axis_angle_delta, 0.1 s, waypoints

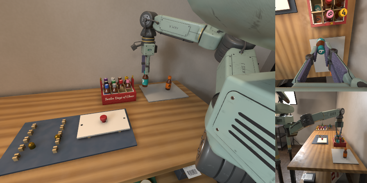R 762 -4 173, 0 0 -100, 100 -9 0, 20. Base. Camera 131 222 418, 83 -24 -50, -26 -97 3

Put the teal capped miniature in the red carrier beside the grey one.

position: -0.9 7.2 2.0; rotation: 0.51 0.85 0.12 0.5; gripper: 1.0
base: 0.0 0.0 0.0
